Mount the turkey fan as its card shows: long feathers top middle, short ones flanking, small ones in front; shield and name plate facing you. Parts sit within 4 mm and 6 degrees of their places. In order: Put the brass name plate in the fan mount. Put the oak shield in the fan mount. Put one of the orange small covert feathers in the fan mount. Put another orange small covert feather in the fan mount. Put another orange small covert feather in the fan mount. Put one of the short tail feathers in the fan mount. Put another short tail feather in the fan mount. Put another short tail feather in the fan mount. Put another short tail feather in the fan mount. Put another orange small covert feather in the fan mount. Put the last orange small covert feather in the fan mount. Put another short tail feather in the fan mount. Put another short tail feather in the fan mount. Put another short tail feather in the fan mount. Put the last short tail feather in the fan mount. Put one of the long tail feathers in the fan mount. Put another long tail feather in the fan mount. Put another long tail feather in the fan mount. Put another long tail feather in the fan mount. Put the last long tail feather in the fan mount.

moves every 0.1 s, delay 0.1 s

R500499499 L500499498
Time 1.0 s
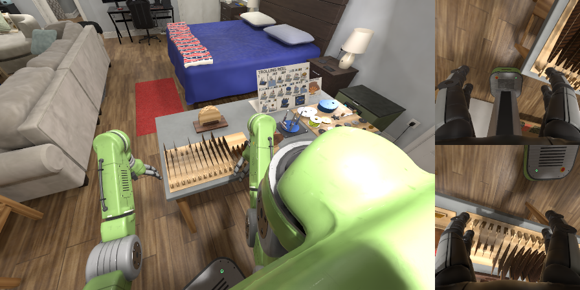C550 R537658351500600500422500437126t518426647i518574647m482574647r482426647e533623279 L422658330500600500578500562126t518574647i518426647m482426647r482574647e440623260 E461549

R500497498 L500497498
R500490498e500491500 L500490499e500491501
R500482498e500483501 L500481499e499483501
R500475499e500477501 L500474498e499477501
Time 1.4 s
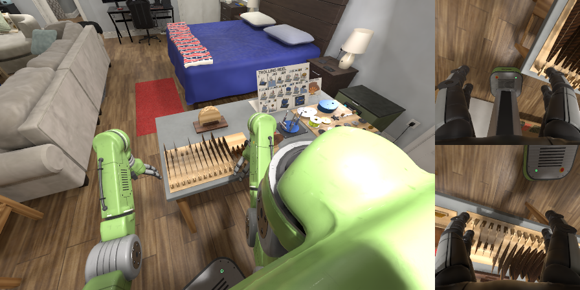C550 R537657351500600500422500437126t518426647i518574647m482574647r482426647e533624279 L422657330500600500578500562126t518574647i518426647m482426647r482574647e441623260 E461549

R500474498e500476501 L500475498e500476500
R500474498e500476501 L500475498e499476500
R500476499e500477501 L500476498e499477500
R500479499e500480501 L499479498e500479500
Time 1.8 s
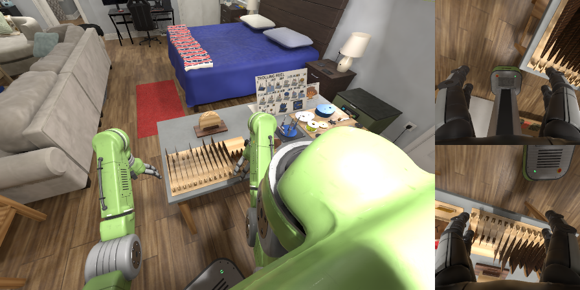C550 R537657351500600500422500437126t518426647i518574647m482574647r482426647e533623279 L422657330500600500578500562126t518574647i518426647m482426647r482574647e440623261 E461549

R500485499e500485500 L500485499e500483499
hold
hold
hold
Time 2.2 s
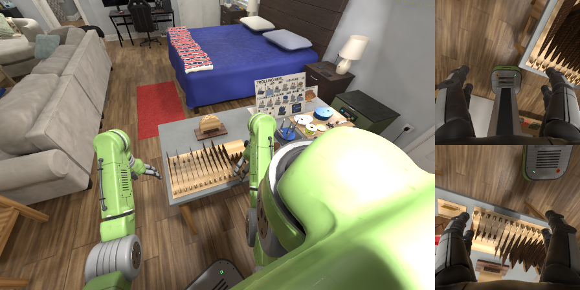C550 R537658351500600500422500438126t518426647i518574647m482574647r482426647e533623279 L422658330500600500578500562126t518574647i518426647m482426647r482574647e441622260 E461549

hold
L499499498
R501498500 L500499497t500497500i500503500m500504500r500496500
R505498505502501500500 L504499495500497500500t500491500i500509500m500509500r500491500
R510498512504503500500e502500508 L509500492500494500500t500488500i500512500m500512500r500488500
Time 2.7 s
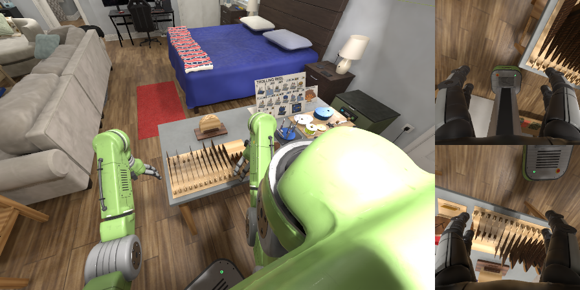C550 R538657352500600500422500438126t518426647i518574647m482574647r482426647e533622279 L422658330500600500578500563126t518572647i518428647m482428647r482572647e441622260 E461549

R516497519505505499500e503499512 L514501488501491500500t500490500i500511500m500511500r500489500
R522496523507506499500e504501515 L518502486501489500500t500492500i500511500m500511500r500489500
R529495528509508499500 L522503483500486500500t500494500i500511500m500511500r500489500
R535493530510509498500e509506520 L524503480500484500500t500495500i500511500m500511500r500489500
